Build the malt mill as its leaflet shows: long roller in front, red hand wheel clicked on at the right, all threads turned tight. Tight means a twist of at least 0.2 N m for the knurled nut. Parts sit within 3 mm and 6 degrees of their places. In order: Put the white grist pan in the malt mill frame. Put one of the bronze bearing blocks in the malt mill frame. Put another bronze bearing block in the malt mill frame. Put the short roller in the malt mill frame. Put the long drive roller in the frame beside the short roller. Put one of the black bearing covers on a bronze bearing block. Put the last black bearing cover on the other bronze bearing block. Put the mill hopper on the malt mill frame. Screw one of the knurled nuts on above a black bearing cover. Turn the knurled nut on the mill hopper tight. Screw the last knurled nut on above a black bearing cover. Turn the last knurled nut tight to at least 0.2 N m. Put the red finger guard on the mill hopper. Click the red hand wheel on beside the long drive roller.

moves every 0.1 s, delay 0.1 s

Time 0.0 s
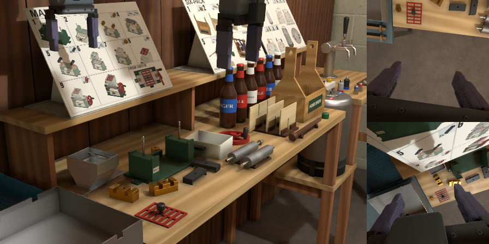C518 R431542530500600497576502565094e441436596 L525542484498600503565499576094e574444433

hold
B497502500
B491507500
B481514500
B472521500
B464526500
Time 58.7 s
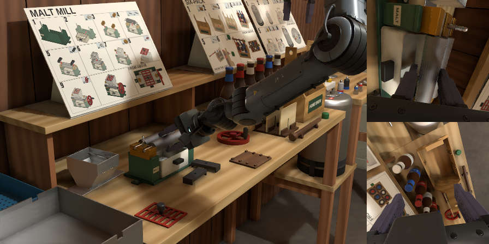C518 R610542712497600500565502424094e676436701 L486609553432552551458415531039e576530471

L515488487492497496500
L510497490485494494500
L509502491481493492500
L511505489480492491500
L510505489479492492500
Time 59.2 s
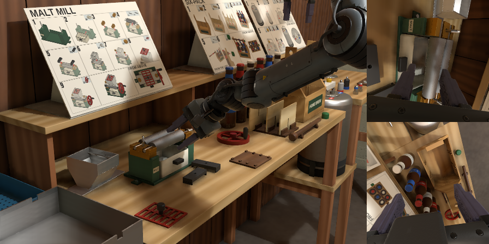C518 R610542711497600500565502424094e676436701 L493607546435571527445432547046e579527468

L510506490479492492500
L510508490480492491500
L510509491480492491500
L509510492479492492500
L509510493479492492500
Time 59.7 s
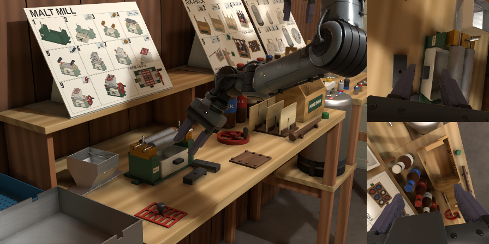C518 R610542711497600500565502424094e676436701 L499611541446583487429462559046e570534477

L509509493479491491500
L509509493479491491500
L508508493479492492500
L507506492481492492500
L503502494488495495500
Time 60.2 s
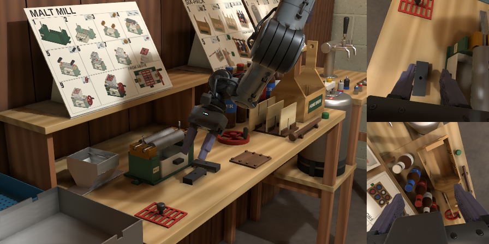C518 R610542712497600500565502424094e676436701 L504616537463578450417496555046e543534494

L501501498
hold
hold
hold
hold
L500511502
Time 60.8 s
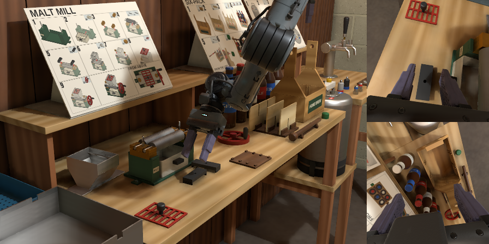C518 R610542711497600500565502424094e676436701 L504616536465577446416500554046e542534495

L500523503499499500500
L501528503
L499524501
L500515499
hold
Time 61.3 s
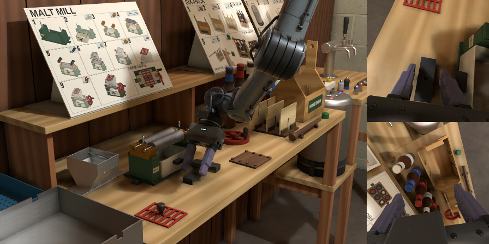C518 R610542712497600500565502424094e676436701 L504628537466576445415501553046e551540502

hold
L499499500500500500460
L500500500500500500460
L500500500500500500460
hold
L500500500500500500468
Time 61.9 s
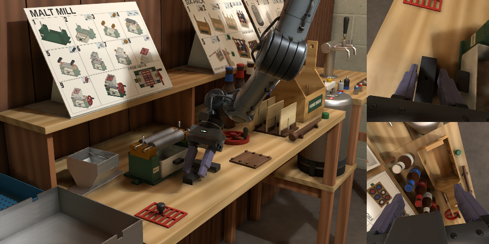C518 R610542711497600500565502424094e676436701 L504628537466576445415500553029e551540502

hold
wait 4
L499488501500504500500
L497477501500510500500
L493471501500517500500
L492470501500523500500
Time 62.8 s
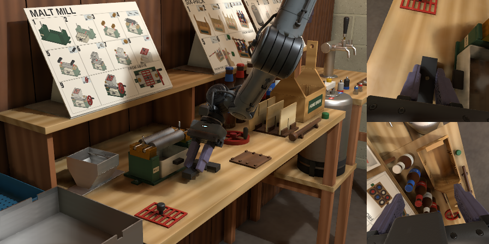C518 R610542712497600500565502424094e676436701 L503621538460576449421500562029e544535495

L490470501500527500500
L488470500500528500500
L486472500500527500500e497474467
L484474499500527500500
L482475499500527500500
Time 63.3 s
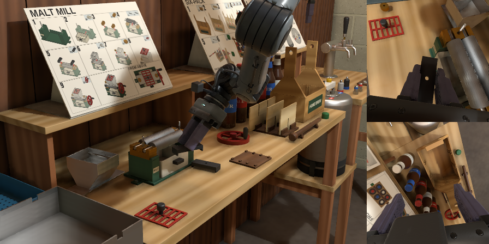C518 R610542711497600500565502424094e676436701 L497605538441577475461500592029e539519476

L478476498500528500500
L474479498501528500500
L473483499501528500500
L472489500501528500500
L471494501500527500500
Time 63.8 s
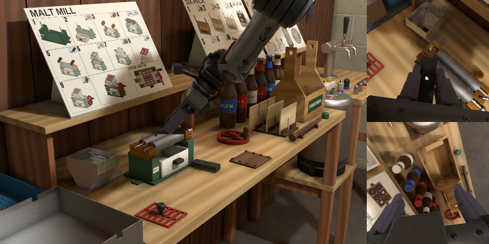C518 R610542711497600500565502424094e676436701 L484594538436576508513501599029e540500460

L470498502500527499500
L471502504500526499500
L476508503501521500500
L484512503501515500500
L493508502500508500500
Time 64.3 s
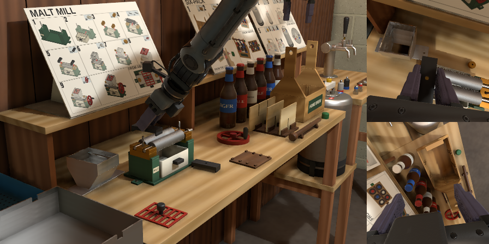C518 R610542711497600500565502424094e676436701 L470595540446576536556500583029e534494461

hold
hold
hold
L500503499
L499505498
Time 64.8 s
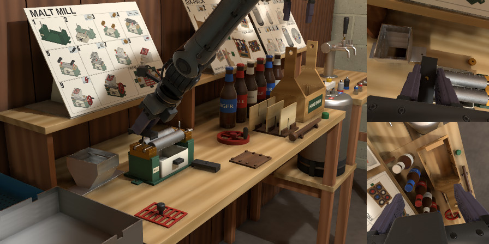C518 R610542711497600500565502424094e676436701 L469597540448576538559500580029e534495461

L500506499
L500506500
hold
hold
hold
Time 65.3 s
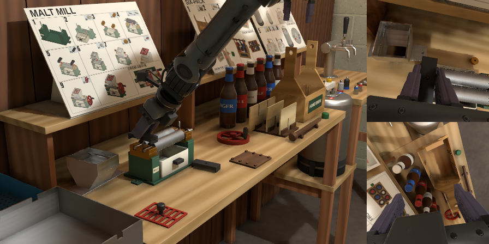C518 R610542711497600500565502424094e676436701 L469599540448576538559500580029e535497462

L500503499
L500505499
L500506500
L499506500
L500505500
L500504500
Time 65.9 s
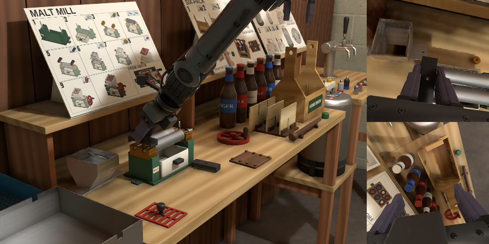C518 R610542712497600500565502424094e676436701 L469602539448576538559500580029e536500463

L500504500
hold
hold
L499500499
L497497499
hold
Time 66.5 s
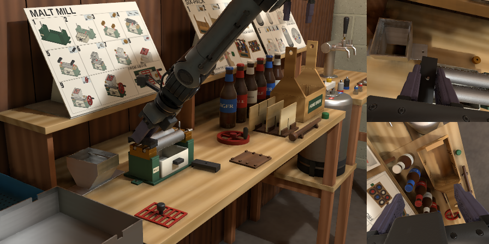C518 R610542712497600500565502424094e676436701 L469602539448577538560500580029e535499463

hold
hold
L500498500
L502498500
L503499500
hold
